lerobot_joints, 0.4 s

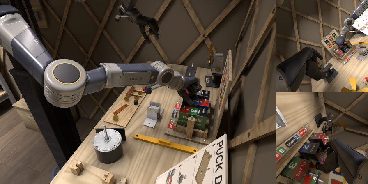R joints 6 58 -85 53 61 -23 -55, 625 92 107, 63 -1 -77, -1 100 -2, 29, tips 16 17 123, 16 78 125, 6 45 62, -10 43 56, -22 41 51. L joints 20 99 131 116 -59 -116 -164, 364 347 260, 48 -21 -85, -78 35 -52, 31, tips 15 -15 125, 15 -78 125, 6 -43 74, -10 -41 66, -22 -39 59. Torso joints 711. Base. Camera 641 -533 574, -32 75 -57, 93 36 -5
{"right_j1.pos": 6.0, "right_j2.pos": 57.6, "right_j3.pos": -85.1, "right_j4.pos": 53.3, "right_j5.pos": 61.0, "right_j6.pos": -23.4, "right_j7.pos": -54.8, "right_grip.pos": 30, "right_thumb_x.pos": 16.0, "right_thumb_y.pos": 17.1, "right_thumb_z.pos": 123.1, "right_index_x.pos": 15.8, "right_index_y.pos": 77.9, "right_index_z.pos": 125.2, "right_middle_x.pos": 6.4, "right_middle_y.pos": 44.9, "right_middle_z.pos": 62.5, "right_ring_x.pos": -10.1, "right_ring_y.pos": 42.9, "right_ring_z.pos": 56.0, "right_little_x.pos": -21.8, "right_little_y.pos": 41.5, "right_little_z.pos": 51.1, "left_j1.pos": 20.3, "left_j2.pos": 98.8, "left_j3.pos": 130.8, "left_j4.pos": 115.9, "left_j5.pos": -59.1, "left_j6.pos": -115.7, "left_j7.pos": -164.0, "left_grip.pos": 32, "left_thumb_x.pos": 15.2, "left_thumb_y.pos": -15.1, "left_thumb_z.pos": 124.6, "left_index_x.pos": 15.0, "left_index_y.pos": -78.2, "left_index_z.pos": 125.5, "left_middle_x.pos": 6.1, "left_middle_y.pos": -43.3, "left_middle_z.pos": 74.2, "left_ring_x.pos": -9.8, "left_ring_y.pos": -40.6, "left_ring_z.pos": 65.6, "left_little_x.pos": -21.6, "left_little_y.pos": -38.7, "left_little_z.pos": 59.4, "t1.pos": 710.6, "forward.pos": 0.0, "left.pos": 0.0, "turn_left.pos": 0.0}

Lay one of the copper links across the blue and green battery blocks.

{"right_j1.pos": 7.8, "right_j2.pos": 60.4, "right_j3.pos": -85.3, "right_j4.pos": 58.0, "right_j5.pos": 59.0, "right_j6.pos": -27.0, "right_j7.pos": -50.5, "right_grip.pos": 32, "right_thumb_x.pos": 15.9, "right_thumb_y.pos": 13.6, "right_thumb_z.pos": 124.2, "right_index_x.pos": 15.8, "right_index_y.pos": 77.3, "right_index_z.pos": 125.2, "right_middle_x.pos": 6.4, "right_middle_y.pos": 43.9, "right_middle_z.pos": 67.5, "right_ring_x.pos": -10.1, "right_ring_y.pos": 42.9, "right_ring_z.pos": 59.0, "right_little_x.pos": -21.8, "right_little_y.pos": 40.5, "right_little_z.pos": 54.1, "left_j1.pos": 20.3, "left_j2.pos": 98.7, "left_j3.pos": 130.8, "left_j4.pos": 115.8, "left_j5.pos": -59.1, "left_j6.pos": -115.6, "left_j7.pos": -163.9, "left_grip.pos": 32, "left_thumb_x.pos": 15.1, "left_thumb_y.pos": -14.6, "left_thumb_z.pos": 124.6, "left_index_x.pos": 15.0, "left_index_y.pos": -78.0, "left_index_z.pos": 125.5, "left_middle_x.pos": 6.1, "left_middle_y.pos": -43.8, "left_middle_z.pos": 73.6, "left_ring_x.pos": -9.9, "left_ring_y.pos": -40.7, "left_ring_z.pos": 64.9, "left_little_x.pos": -21.3, "left_little_y.pos": -38.8, "left_little_z.pos": 58.6, "t1.pos": 711.0, "forward.pos": 0.0, "left.pos": 0.0, "turn_left.pos": 0.0}
